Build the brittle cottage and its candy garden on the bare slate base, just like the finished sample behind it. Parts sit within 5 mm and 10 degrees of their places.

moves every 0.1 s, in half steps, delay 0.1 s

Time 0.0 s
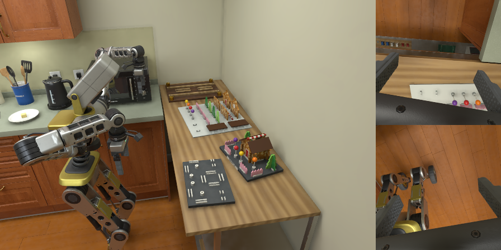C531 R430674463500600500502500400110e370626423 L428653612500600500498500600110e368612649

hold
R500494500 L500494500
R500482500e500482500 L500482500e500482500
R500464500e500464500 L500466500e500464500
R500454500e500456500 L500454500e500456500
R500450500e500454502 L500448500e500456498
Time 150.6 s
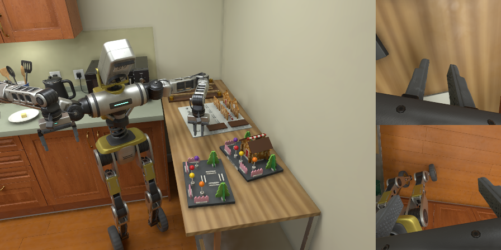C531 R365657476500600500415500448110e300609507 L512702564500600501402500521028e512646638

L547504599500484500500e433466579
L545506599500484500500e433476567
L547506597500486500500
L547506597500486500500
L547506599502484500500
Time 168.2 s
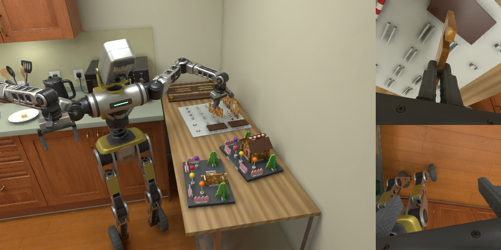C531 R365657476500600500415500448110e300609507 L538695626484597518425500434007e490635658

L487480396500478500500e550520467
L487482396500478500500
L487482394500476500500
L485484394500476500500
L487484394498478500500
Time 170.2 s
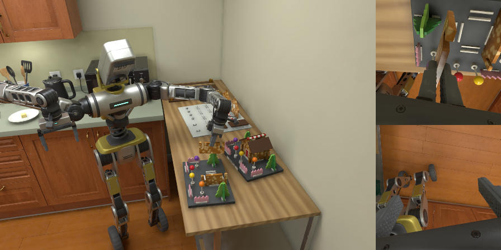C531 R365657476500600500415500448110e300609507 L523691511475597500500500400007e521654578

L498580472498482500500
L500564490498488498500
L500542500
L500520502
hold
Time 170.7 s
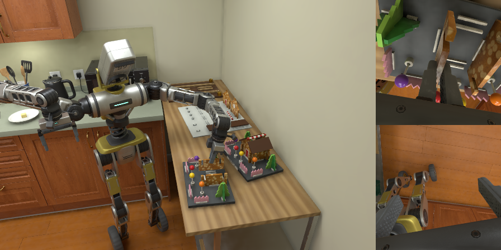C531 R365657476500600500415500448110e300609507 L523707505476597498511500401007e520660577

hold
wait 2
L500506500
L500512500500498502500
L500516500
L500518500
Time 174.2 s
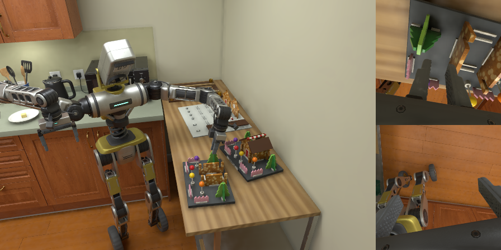C531 R365657476500600500415500448110e300609507 L528697522481598497512500401036e524655596

L535486604504496492500
L535488604504498492500
L535492606502498492500
L535494606502498490500
L535492604502496490500
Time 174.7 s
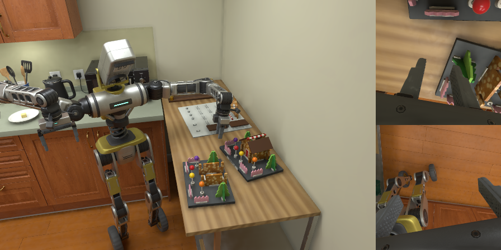C531 R365657476500600500415500448110e300609507 L538694551490599499515500401036e520651622

L535494604502496492500
L535496604504498492500
L535496606504498490500
L535496606502496490500
L535496606502496490500
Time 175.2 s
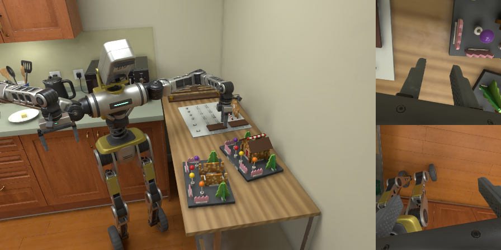C531 R365657476500600500415500448110e300609507 L548693580499600501518501402036e509644642

L535496604502498490500e455488553
L535498604502498492500e455492547
L535498606502496492500e457488541
L535498606504496490500e460492535
L535498604504496490500
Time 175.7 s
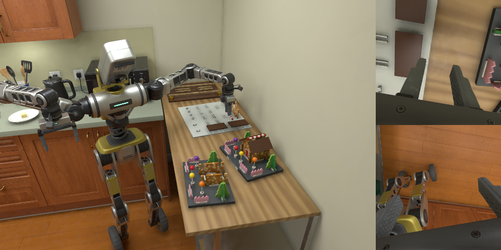C531 R365657476500600500415500448110e300609507 L557692609507600502522501402036e496641655

L535498604502498490500
L535498606502498490500
L535500606502496490500
L535500606502496490500e482504512
L535498604504496490500e488510508
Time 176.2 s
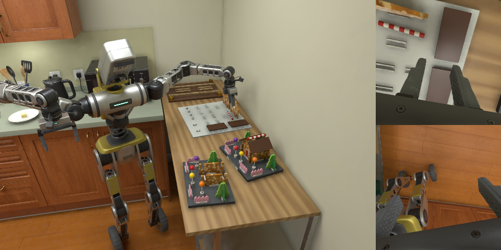C531 R365657476500600500415500448110e300609507 L567692638517599504524500403036e489640660

L533498598502498490500
L529500588502498492500
L523500566
L515500540
L506500518502500498500
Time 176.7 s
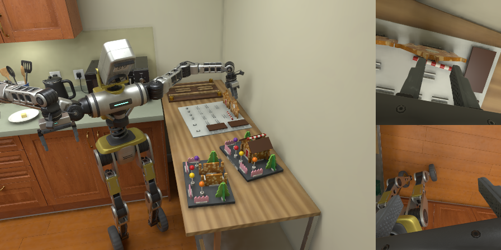C531 R365657476500600500415500448110e300609507 L574692661522597506526500404036e490642659

hold
hold
hold
L502508498
L502518498
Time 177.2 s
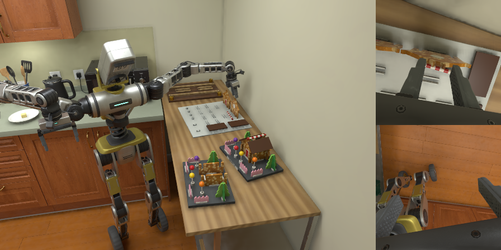C531 R365657476500600500415500448110e300609507 L575692663523597507526500404036e490642659

L502524498
L502526498
L500520500
L500510500
hold
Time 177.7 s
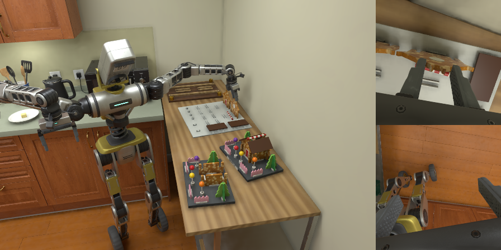C531 R365657476500600500415500448110e300609507 L575697662523597507526500404036e490643659

hold
L500500500500500500497
hold
L500500500500500500497
hold
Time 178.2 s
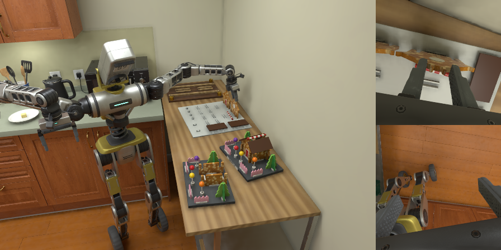C531 R365657476500600500415500448110e300609507 L575698662523597507526500404030e490643659

L500500500500500500497
hold
L500500500500500500497
hold
L500500500500500500497
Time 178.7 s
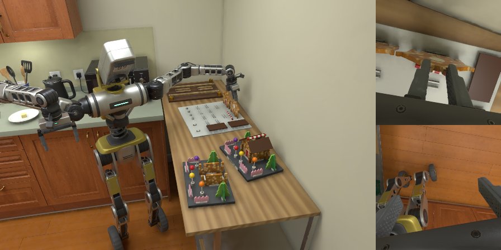C531 R365657476500600500415500448110e300609507 L575698662523597507526500404024e490643659

hold
L500500500500500500497
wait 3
L500482500
L500462498
L496452486e500492500
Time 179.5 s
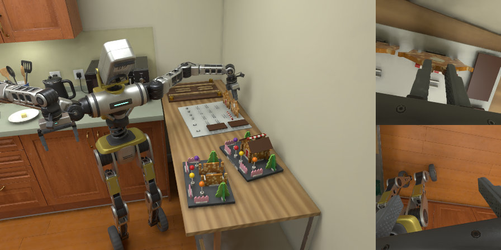C531 R365657476500600500415500448110e300609507 L575694662523597507526500404021e490642659

L492450468e494492502
L485454438e490490504
L479462414500502500500
L477472400500504500500
L475478396
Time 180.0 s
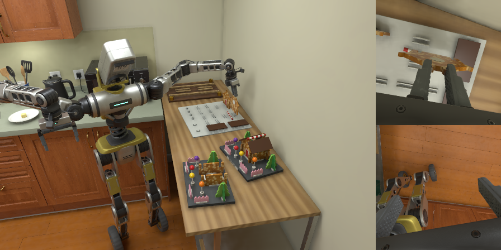C531 R365657476500600500415500448110e300609507 L571682644524597507525500403021e489639660

L475482394498502500500
L475484394498504500500
L477484394e530506480
L477486394500504502500e538510474
L475486394e540508469
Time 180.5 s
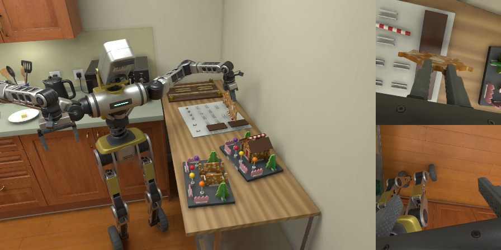C531 R365657476500600500415500448110e300609507 L564678615524597506522500403021e495639655

L475488394500502500500e544510463
L475490394500504500500e549518455
L475490392
L475490392498504500500
L475490394
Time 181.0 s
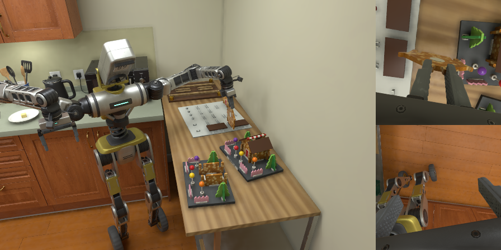C531 R365657476500600500415500448110e300609507 L557675585524597505519500402021e509643642

L475490394500502500500
L477492394500504500500
L477492394
L475492394500502500500e535520404
L475494394500504500500e527502404
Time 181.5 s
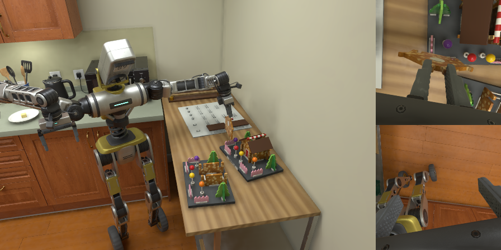C531 R365657476500600500415500448110e300609507 L550673556524597504517500401021e521650617

L475494394e519488408
Re500500500 L475494394500504500500e511484408
Re500502500 L475496392e503476410
L475496392e495466414
L473496394498504500500e489458416
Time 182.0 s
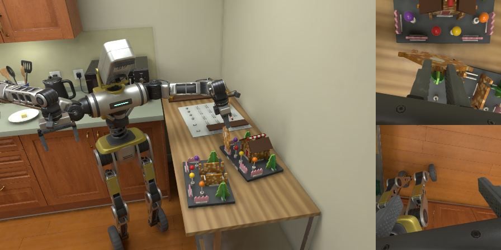C531 R365657476500600500415500448110e301609507 L543672526524597504515501401021e524644591

L473498396e483456414
L475502396500504500500e475458412
L479508404e469472416
L481514416
L487520446498502500500
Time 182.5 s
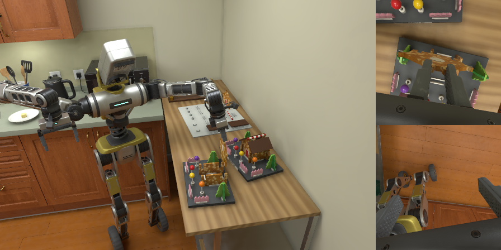C531 R365657476500600500415500448110e300609507 L537673499523597504512501401021e517636567

L494522474
L500514492
hold
L500500500
hold
hold
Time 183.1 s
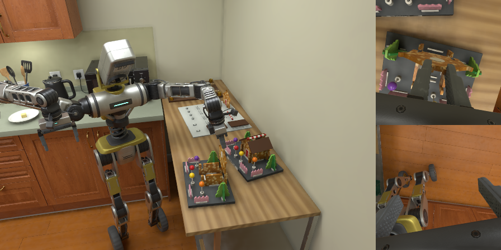C531 R365657476500600500415500448110e300609507 L536676496523597503511500401021e515637564

L498502500
L496504500
L496506500
L498508500
L500514500
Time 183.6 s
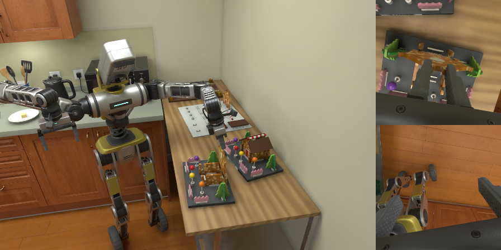C531 R365657476500600500415500448110e300609507 L535677496523597503511500401021e516638565

L500522500
L500538500
L500550500
L500556500
L500554502
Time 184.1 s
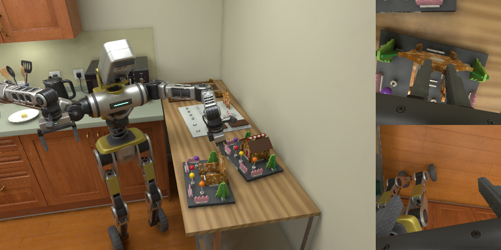C531 R365657476500600500415500448110e300609507 L536688495524597503511500401021e517643566

L500544502
L502546502502500500508
L504548502
L506550504502500504500
hold
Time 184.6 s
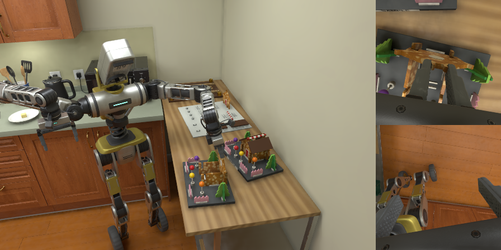C531 R365657476500600500415500448110e300609507 L535695496524597503511501401022e517646566

hold
hold
hold
L500498500500500500508
L500498500
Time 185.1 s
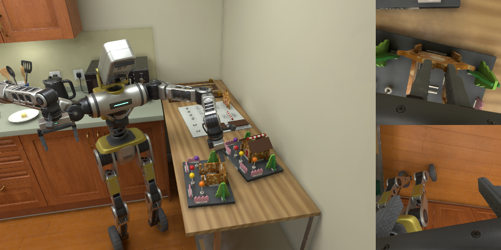C531 R365657476500600500415500448110e300609507 L536695496524597503511500401021e517646566

hold
hold
hold
L500500500500500500515
hold
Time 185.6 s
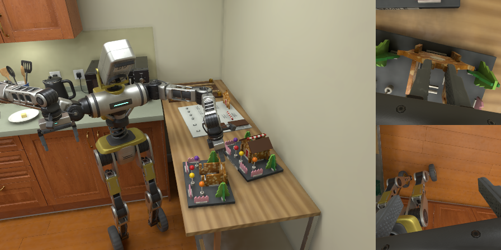C531 R365657476500600500415500448110e300609507 L536695496524597503511500401036e517646566

hold
hold
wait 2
L500484500
L500468504
L502466524
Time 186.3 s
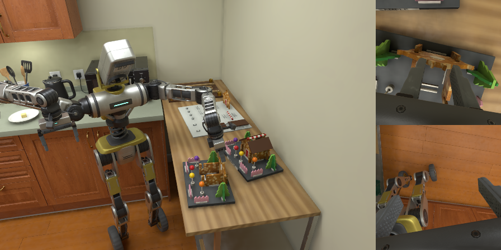C531 R365657476500600500415500448110e300609507 L536692496524597503511500401036e517644566

L507474550
L513482578500498498500
L517488598
L517494608502498498500
L515496610502496496500
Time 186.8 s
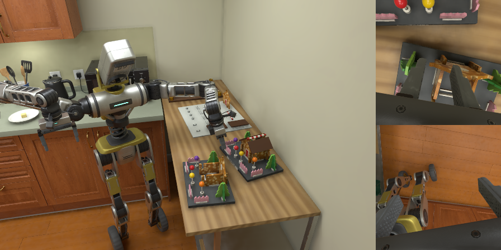C531 R365657476500600500415500448110e300609507 L539687518526597503512500401036e523644588

L515498610
L517498612502498498500
L517500612502498498500
L517502610502496498500
L517502608502496498500
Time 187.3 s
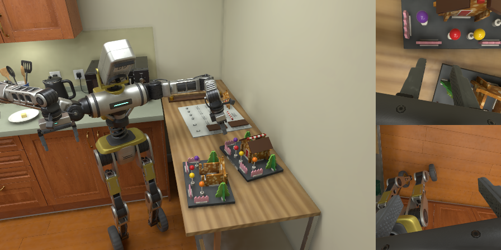C531 R365657476500600500415500448110e300609507 L543687549529596504515500401036e521646617

L515500608502498496500
L515502610502498496500
L517502610
L517502610502498498500
Re500500498 L517502610500496496500e439516579
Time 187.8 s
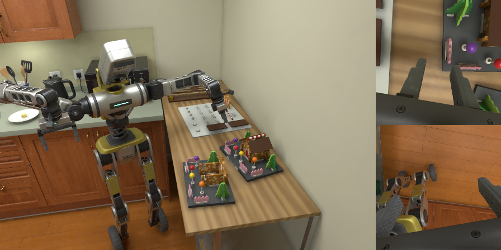C531 R365657476500600500415500448110e300609507 L548687579532595506517501401036e508649643

L517502610500496496500e435518571
L515504608e433518563
L515504610502498498500e431514557
L517502610502496496500e433514547
L517502610
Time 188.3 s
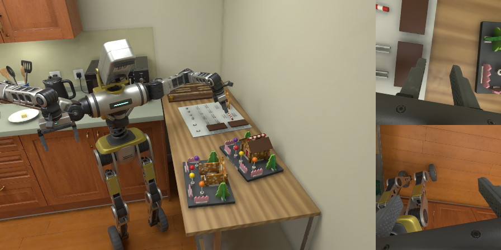C531 R365657476500600500415500448110e300609507 L552688609534594507520501402036e489654660

L517504608500498496500
L517504610502498496500
L517502610502496496500e452512521
L517502610500496496500e456516517
L515504610500498496500e462512512
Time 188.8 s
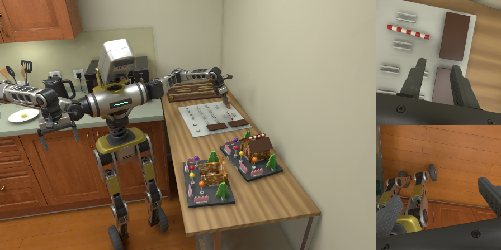C531 R365657476500600500415500448110e300609507 L557689640537593508522500402036e474657667

L515504608502498496500
L517504608502496496500
L517504610
L517504610502498496500e498506500
L517504610502498496500
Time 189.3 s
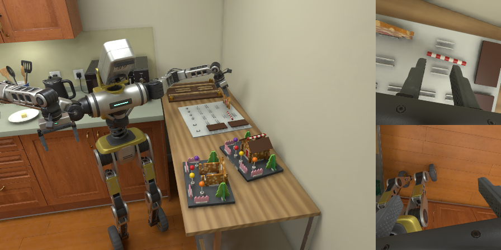C531 R365657476500600500415500448110e300609507 L561690670540591510524500403036e470657668

L517504608502498496500
L515502602502498496500
L515502592502496496500
L513502568
L509502542
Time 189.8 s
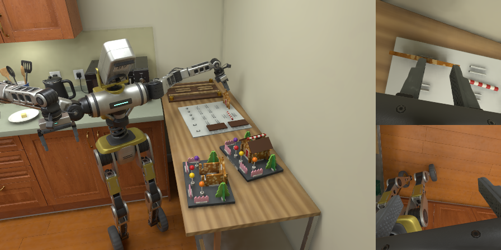C531 R365657476500600500415500448110e300609507 L565691697542590511526500404036e475655667

L504500518
hold
hold
hold
L502510500
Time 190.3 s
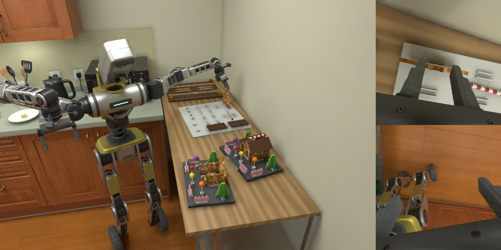C531 R365657476500600500415500448110e300609507 L565691699542590512527500404036e476655667

L502518500
L502524500e500516498
L500524500e500520498
L500518500
L500510500
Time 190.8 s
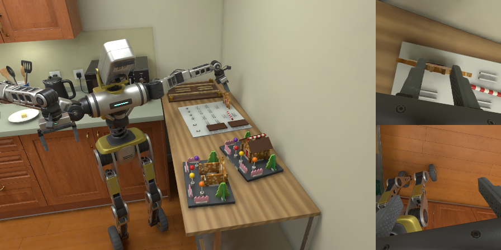C531 R365657476500600500415500448110e300609507 L566697699542590512527500404036e476658666

hold
hold
L500500500498500500497
hold
L500500500500500500497
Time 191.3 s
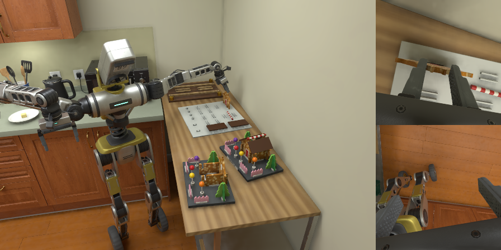C531 R365657476500600500415500448110e300609507 L566697699542590511527500404033e476658666

hold
L500500500500500500497
hold
L500500500500500500497
hold
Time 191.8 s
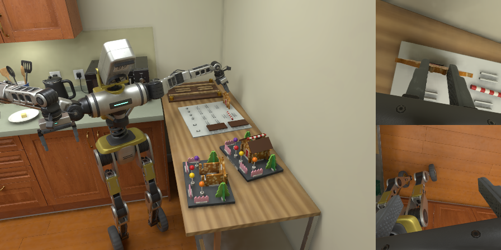C531 R365657476500600500415500448110e300609507 L566697699542590511527500404024e476658666

L500500500500500500497
hold
L500500500500500500497
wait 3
L500484500
L500470496
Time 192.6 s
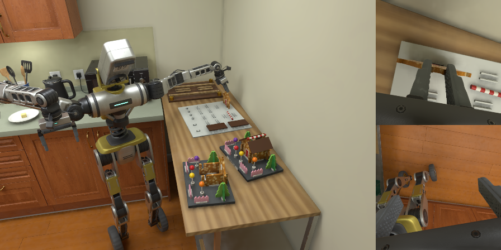C531 R365657476500600500415500448110e300609507 L566696699542590511527500404021e476658666

L496472476
L487482454
L481486428496502498500
L477484404494502496500
L475484394492502496500e460516509
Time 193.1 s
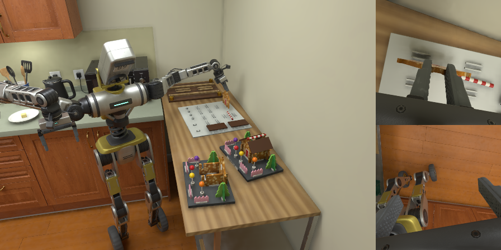C531 R365657476500600500415500448110e300609507 L561690681544589509526497403021e468658669

L473484390490502496500e472518504
L473484390490504498500e480516502
L475484390490504498500
L475484390492502496500
L475482390492502496500
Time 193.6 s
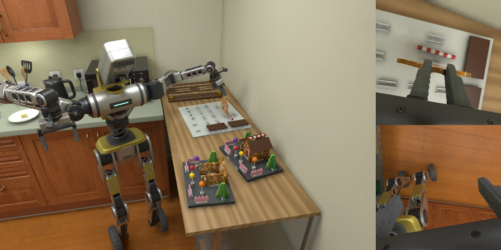C531 R365657476500600500415500448110e300609507 L555686654547588501523489403021e463661670

L473484390492502498500e512506496
L475484390492504498500e522504494
L475484390494504498500e528498494
L473484390494502498500e536496492
L475484390496502496500e544492489
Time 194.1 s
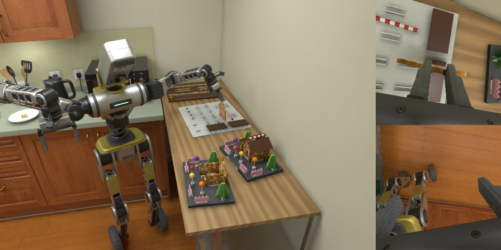C531 R365657476500600500415500448110e300609507 L547681623549587495521483404021e469661668

L475484392496504498500e556488483
L473484392e566484479
L473484392498502500500e576478471
L475486392e585476459
L475486394500502500500
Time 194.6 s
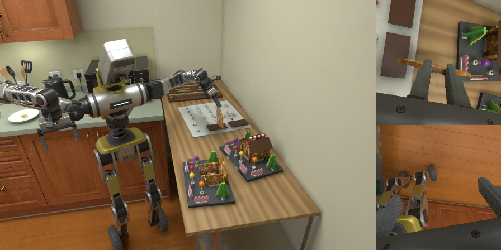C531 R365657476500600500415500448110e300609507 L540677593550586492519481404021e488655661

L473486394500504500500
L473486392
L473486392502502500500
L473486394504502500500
L473488394504504502500
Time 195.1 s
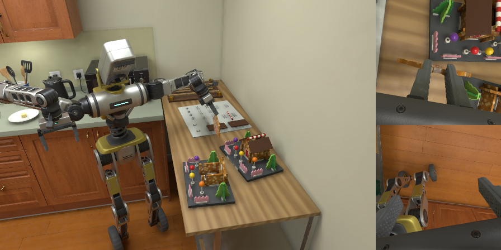C531 R365657476500600500415500448110e300609507 L533674564550587493516483403021e513648636

L473488392504504502500
L473488392504502502500e542474375
L471488392504502502500
L471490394506504502500e514470378
L471492394506504502500e500458384
